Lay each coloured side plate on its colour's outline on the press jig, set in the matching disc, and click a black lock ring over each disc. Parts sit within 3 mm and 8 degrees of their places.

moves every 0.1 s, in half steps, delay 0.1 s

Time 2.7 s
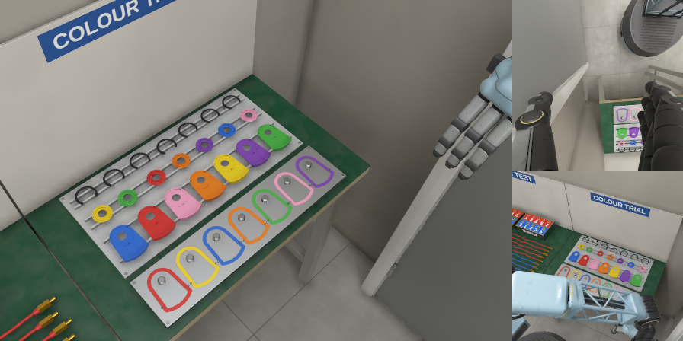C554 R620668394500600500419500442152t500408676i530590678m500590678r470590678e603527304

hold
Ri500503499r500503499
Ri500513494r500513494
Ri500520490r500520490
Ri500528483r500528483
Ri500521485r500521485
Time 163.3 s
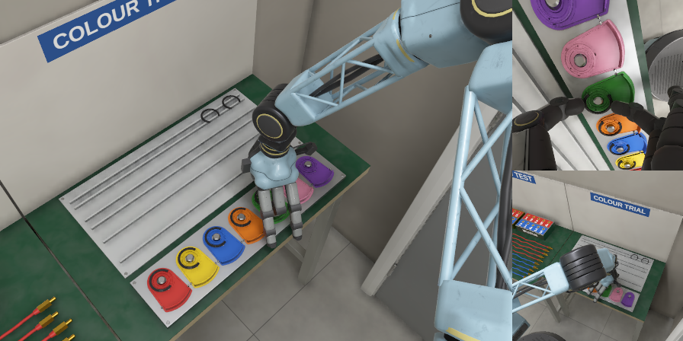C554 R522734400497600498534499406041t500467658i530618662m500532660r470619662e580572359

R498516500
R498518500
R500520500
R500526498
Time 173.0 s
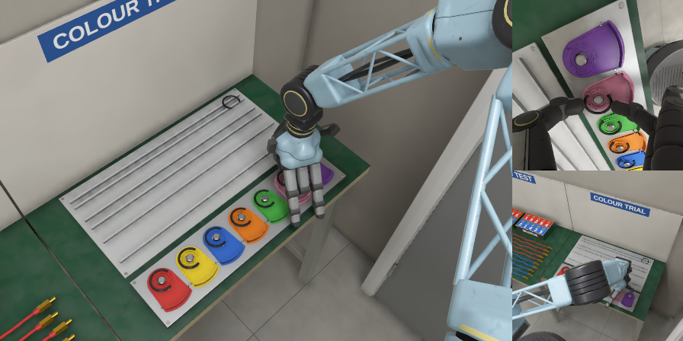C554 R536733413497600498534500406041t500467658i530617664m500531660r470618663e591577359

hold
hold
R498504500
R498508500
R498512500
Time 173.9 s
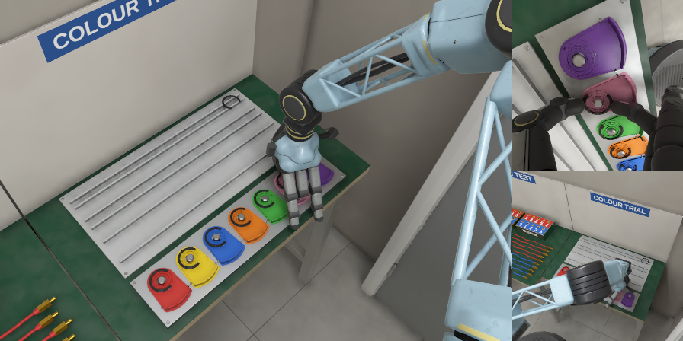C554 R535736413497600498533499406041t500467658i530617664m500532659r470618663e590579360

R500526500
R500530500
R500532500
R500534500
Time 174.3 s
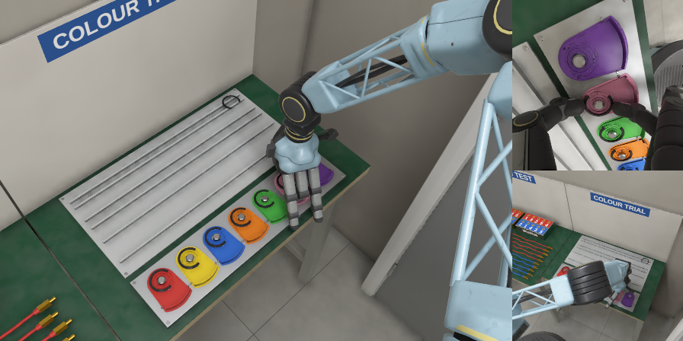C554 R535737413497600498533499406042t500468655i530617664m500533656r470618663e590580361

R500536498
hold
hold
R500524498
R500512498
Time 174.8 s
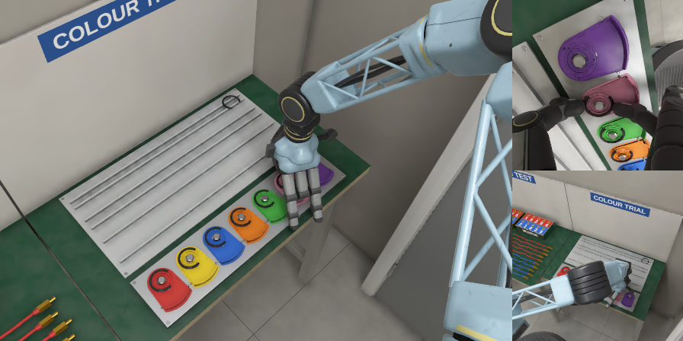C554 R535738413497600498533499406043t500468655i530617664m500534655r470618663e589581361

R500502498e508500497
R500492498
R500490500
R500490500
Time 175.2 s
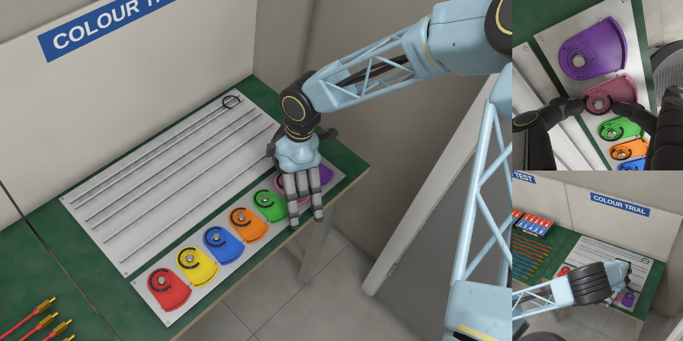C554 R535736413497600498533499406042t500467657i530617664m500532659r470618663e591580360

R498492500
hold
hold
hold
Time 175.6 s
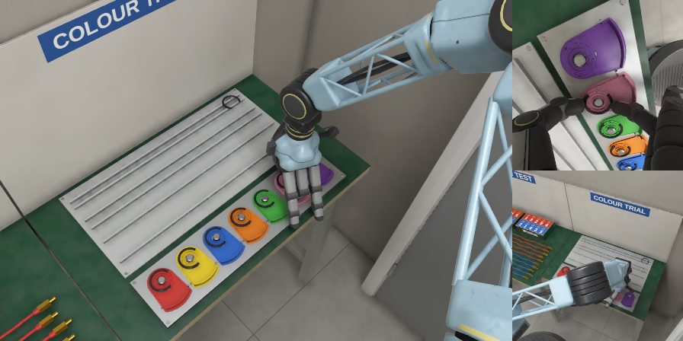C554 R535735413497600498533499406041t500468658i530617664m500532660r470618663e591579360

R500502500
R500506500t500501500i500503497m500498499
Rt500501500i500501499m500499500
Rt500499500i500501500m500501500
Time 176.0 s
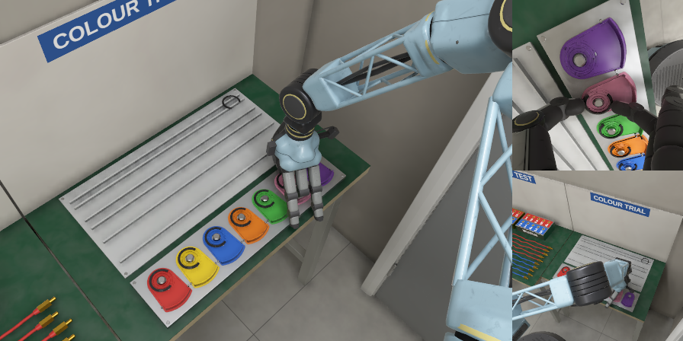C554 R535735413497600498533499406041t500468658i530616664m500532660r470618663e591579360

hold
Rt500498500m500502500
Rt500497500i500503498m500503501r500501499
Rt500496500i500505496m500502500r500504497
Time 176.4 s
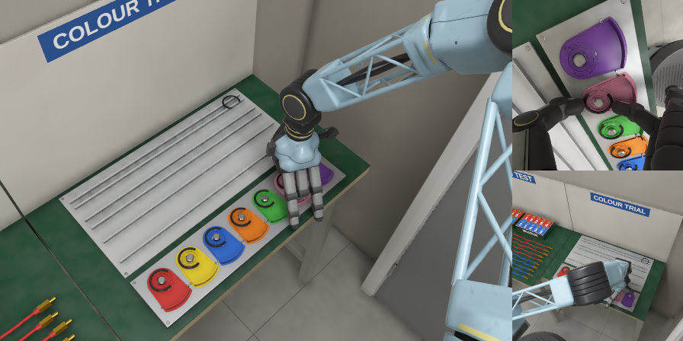C554 R535736413497600498533499406043t500466658i530617664m500533660r470618663e591579360

Rt500497500i500506495r500505496
R500498500i500505496r500504496
R500492500i500504497r500502498
R500484500r500504497
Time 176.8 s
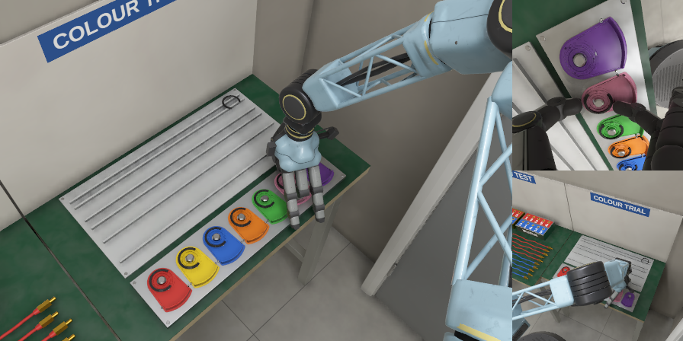C554 R535735413497600498533499406048t500464658i530623658m500535660r470621660e591579360

R498472504500502500500i500501499r500503497
R493466511500506500500r500503497
R483474531500514500500
R471488551500524500500
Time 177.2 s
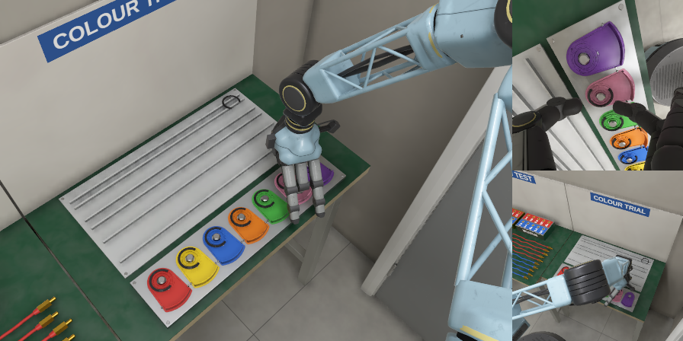C554 R534730414497600498531499405048t500463658i530624657m500535660r470624658e591576359

R461498569498532500500
R456500578500538502500
R456500582500540502500
R454500584500540500500
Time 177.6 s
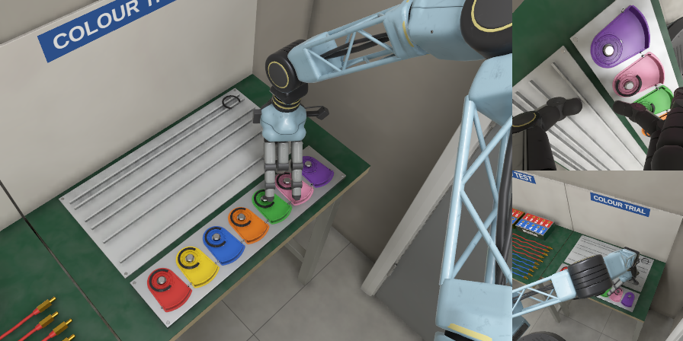C554 R527729429496600498508499400048t500463658i530624657m500535660r470624657e584581363

R454500584502538500500
R454502582502538500500
R456500582502540500500
R454500584502540500500e446554523
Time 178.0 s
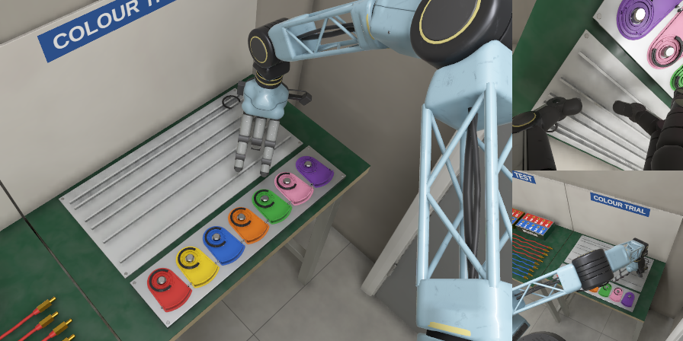C554 R518729445495600499480498402048t500463658i530624657m500535660r470624657e574589368

R454500584502540500500
R456500582502540500500
R454504582502538500500
R456510578502536500500
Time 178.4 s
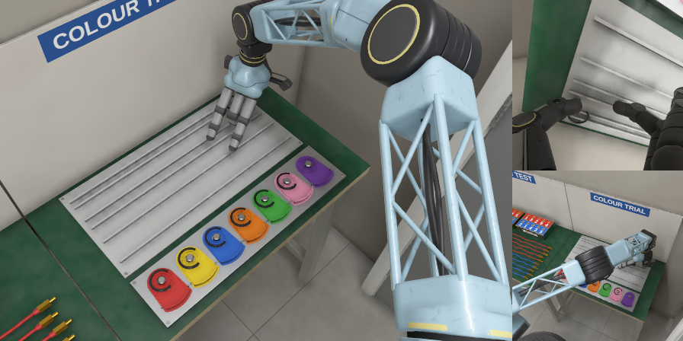C554 R508729462495600500453498412048t500463658i530624657m500535660r470624657e562602373

R463518567502532500500
R473524552502524500500
R483522531502514500500
R493516513
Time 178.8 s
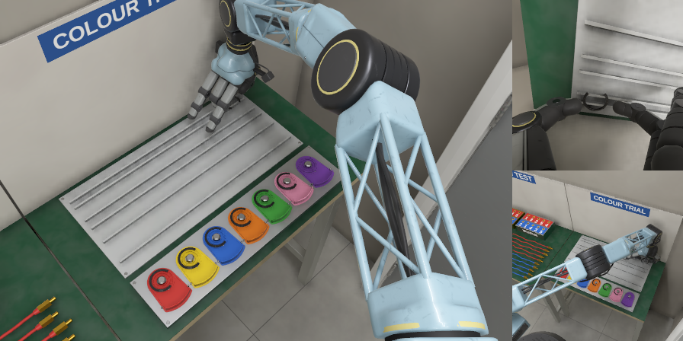C554 R502733475495600501436497423048t500463658i530624657m500535660r470624657e548618376

hold
R502500500502500500500
hold
R500500500
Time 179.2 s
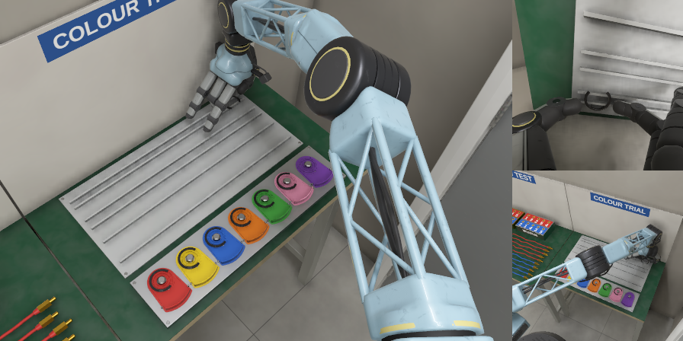C554 R501734476495600502435498424048t500463658i530624657m500535660r470624657e546621376

hold
R498502500500502500500
R498504500500504500500
R498508500500506500500
R500512500
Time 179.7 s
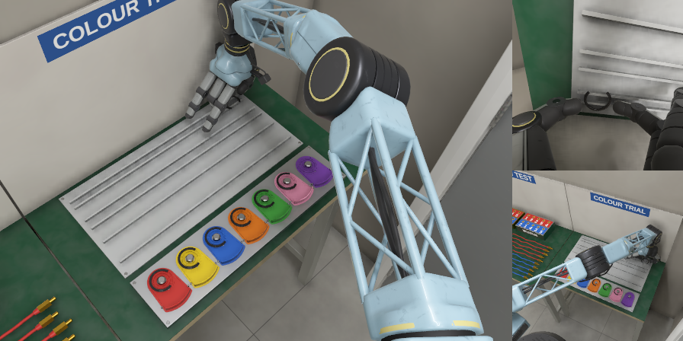C554 R501735476495600502434498425048t500463658i530624657m500535660r470624657e546621376

R500514500500502500500t500503500m500496500
R500510500t500504500m500495500
R498506500t500504500m500495500
Rt500503500m500495500
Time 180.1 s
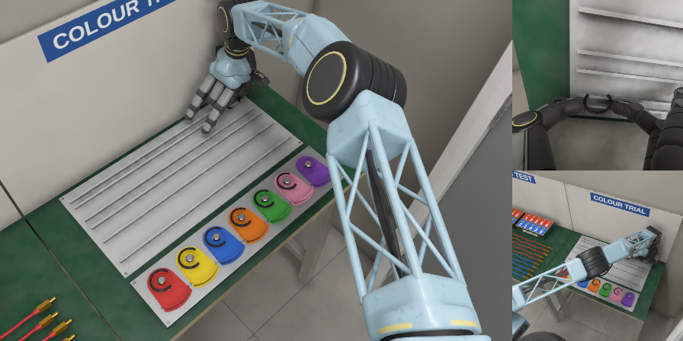C554 R501737476495600502433498426042t500466658i530624657m500531660r470624657e545623376

Rm500499500
Rt500503499i500498502m500496499r500498502
Rt500504499i500494505m500496498r500493506
R500500500i500493506
R500492500t500503499i500494505m500497499r500492506
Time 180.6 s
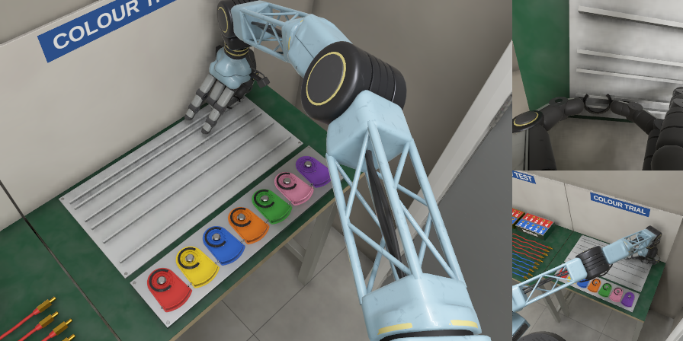C554 R501737476495600502433498426041t500466658i530622659m500531660r470622659e545623376

R500482498i500495504r500494504
R504464496500498500500t500502499i500498502m500498499r500495503
R511458489500494500500r500499501
R524464476500486500500i500501499r500501499
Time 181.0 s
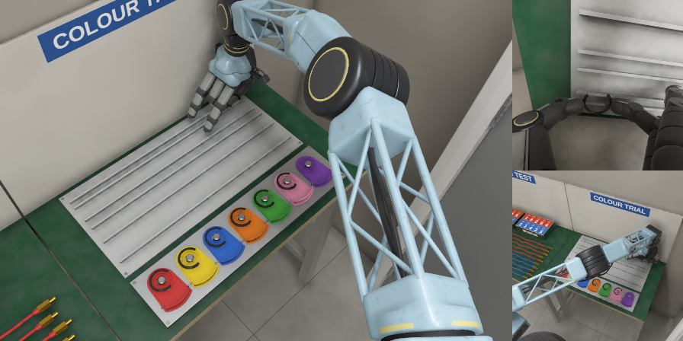C554 R501734476495600502433498426041t500466658i530616664m500531660r470613666e546620376

R540482458500476500500i500503497r500503498
R553494445500466500500
R560498437500460500500i500500499r500503498
R562500436500460500500e580446486
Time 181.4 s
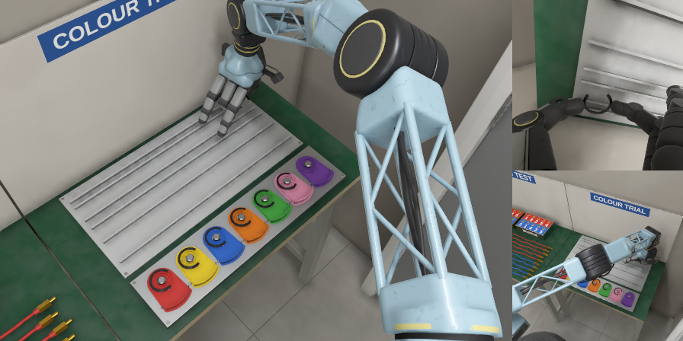C554 R508729468495600502445499416041t500467658i530618663m500531660r470615664e556607374

R565500434498460498500i500500501r500502499e576452483
R565500434498460498500e576456479
R563498434498458500500i500501500r500501499e570458479
R565498434498460500500i500502498e571462477
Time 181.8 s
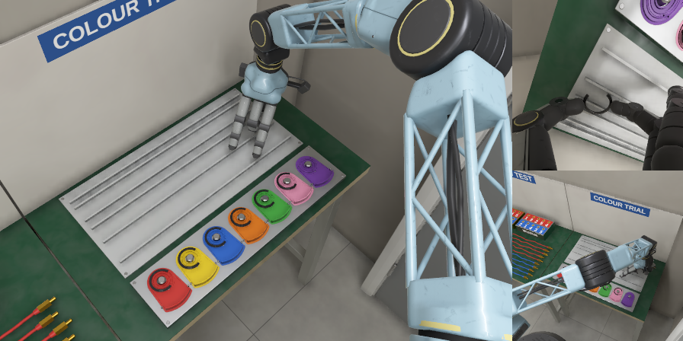C554 R521729455496600501472500404041t500467658i530619662m500531660r470618663e572596371

R565500434498460500500
R565500434498460500500
R563500434498458500500i500499500
R563500434500460498500
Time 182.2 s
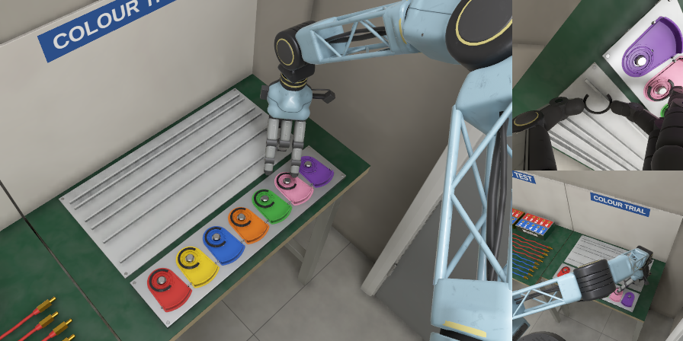C554 R534729441496600500500500400041t500467658i530620661m500531660r470618662e586588365

R560506435500462498500
R551512447498468500500
R540518460498474500500
R524518478498486500500
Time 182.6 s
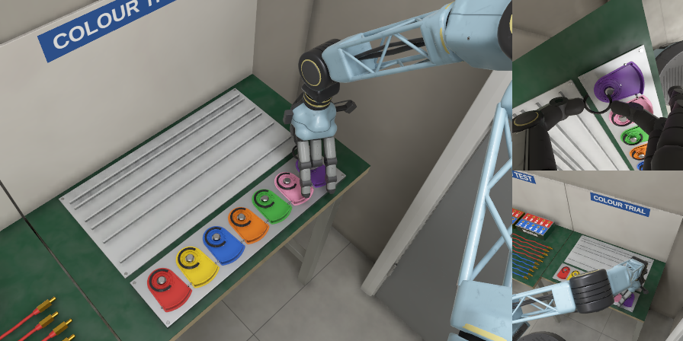C554 R546730429496600499527500404041t500467658i530618662m500531660r470618662e597583360

R509512489498494500500
hold
R500502500
hold
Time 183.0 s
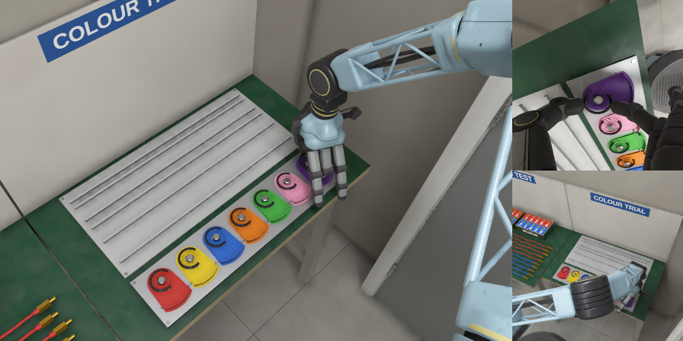C554 R549733426496600498534499406041t500467658i530618662m500531660r470618662e600583359

hold
R500504498
R500508498
R500512498
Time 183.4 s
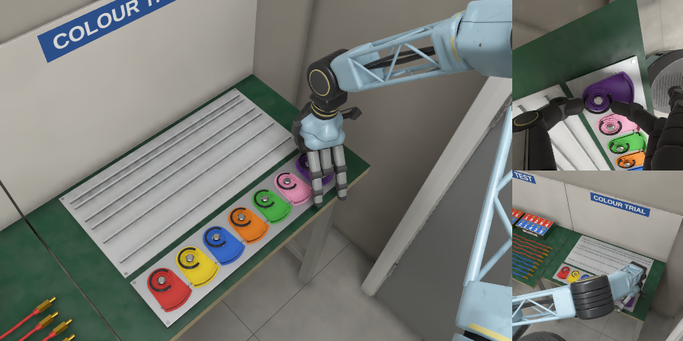C554 R549733426497600498534499406041t500467658i530618662m500531660r470618662e599584359

R500514500
R500516500
R500516500
R500520500
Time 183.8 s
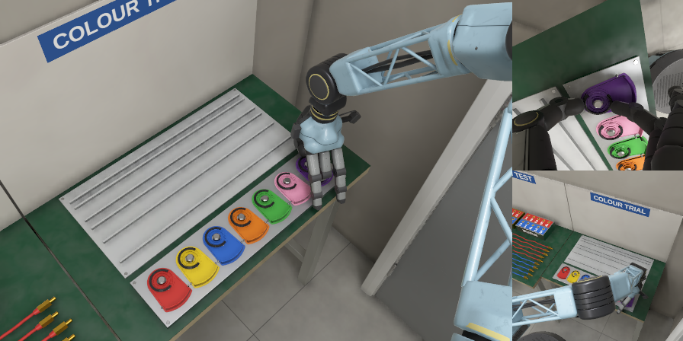C554 R549736426497600498533499406041t500467658i530618662m500531659r470618662e599585360

R500526500
R500530498
R500532498
R500536498
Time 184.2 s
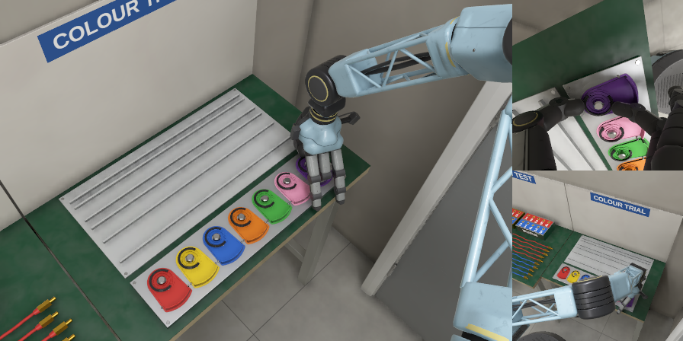C554 R549737426497600498533499406042t500467655i530618662m500533657r470618662e599586361

R500536498
R500536498
R500536498500500500500
hold
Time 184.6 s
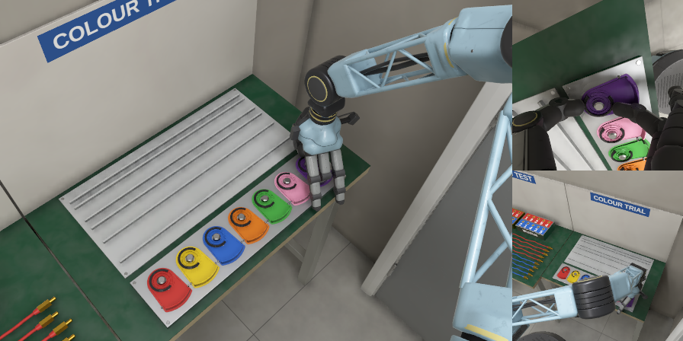C554 R549738426497600498533499406043t500467655i530618662m500533655r470618662e598587361

hold
R500524496
R500512496
R500502496
R500492498
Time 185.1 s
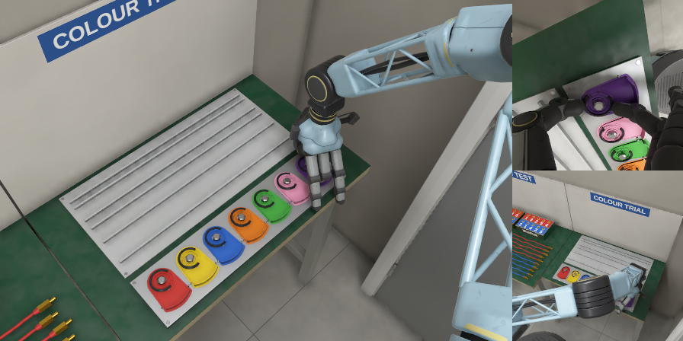C554 R549737426497600497533499406042t500467655i530618662m500533656r470618662e598586361

R500490500
R500490500
R500492500
hold
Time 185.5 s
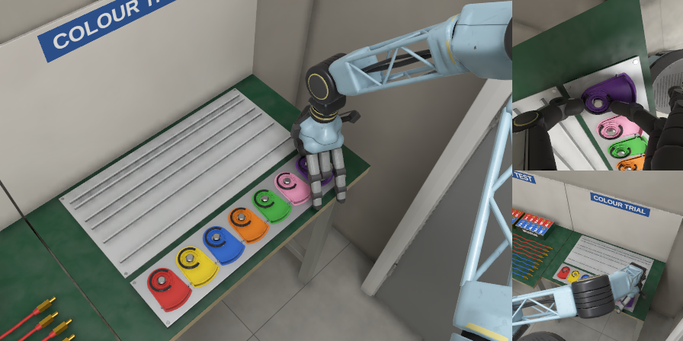C554 R549735426497600498533499406041t500467658i530618662m500531660r470618662e599585360

hold
hold
R500504500
R500506500t500501500m500498500
Rt500501500m500499500
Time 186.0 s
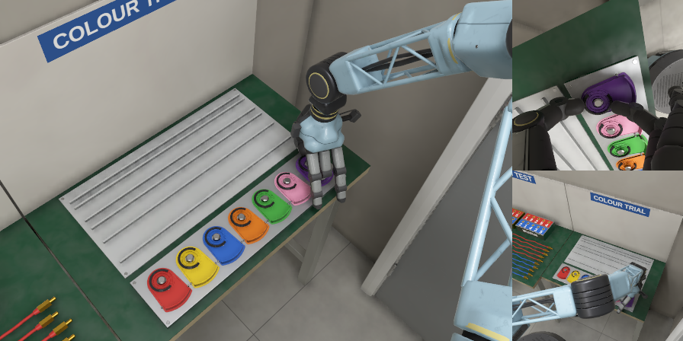C554 R549735426497600498533499406041t500467658i530618662m500531660r470618662e599584360

Rt500499500m500501500
hold
Rt500498500m500502500
Rt500497500i500501499m500503500r500501499
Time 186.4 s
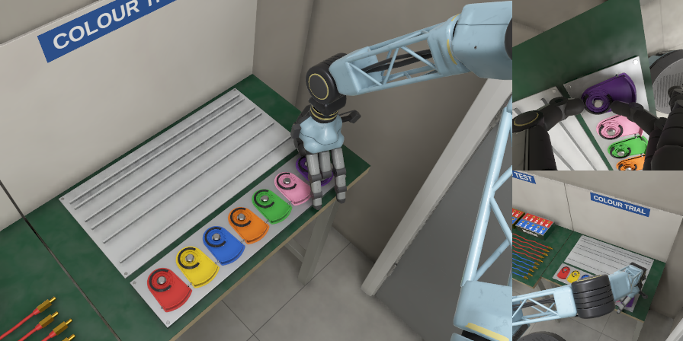C554 R549736426497600498533499406042t500466658i530618662m500532660r470618662e599585360

Rt500497500i500504497r500504497
Ri500505497r500505496
R500498498t500497502i500504497m500502502
R500490498t500494508i500502498m500505508r500502498e506498497
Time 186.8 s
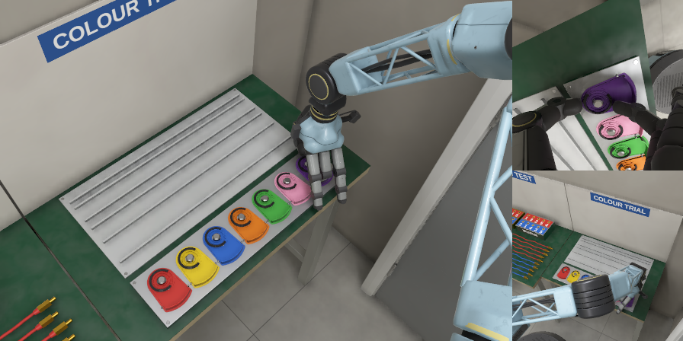C554 R549736426497600498533499406048t500464658i530623658m500535660r470622659e599585360

R500476498t500494509i500501499m500506509r500502498
R504440496t500496506m500504506
R509406491
R518386480
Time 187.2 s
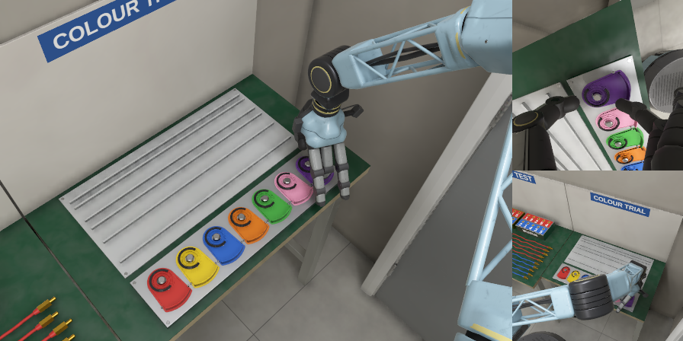C554 R550728425497600498533499406060t500457666i530624657m500541669r470624657e600581358

R525392472
R522422476
R515456485
R505484494
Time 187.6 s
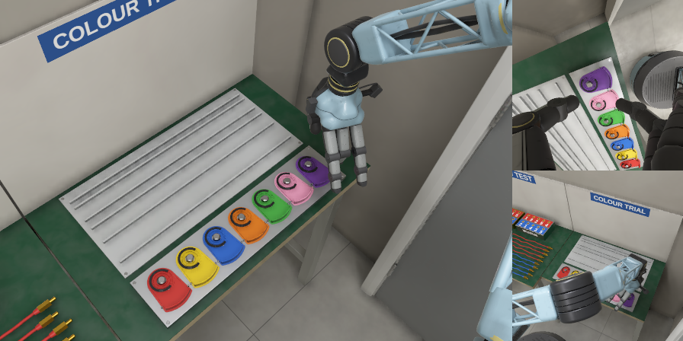C554 R554708420497600499533500406060t500457667i530624657m500541669r470625657e604566348

R502496498
hold
hold
hold
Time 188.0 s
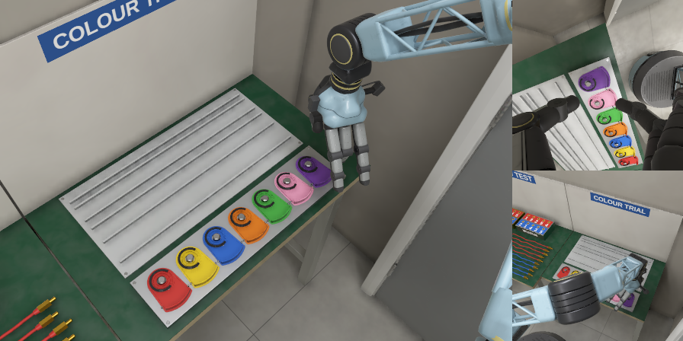C554 R554707420497600498533499406060t500458666i530624657m500541669r470625657e605565346

hold
hold
hold
hold
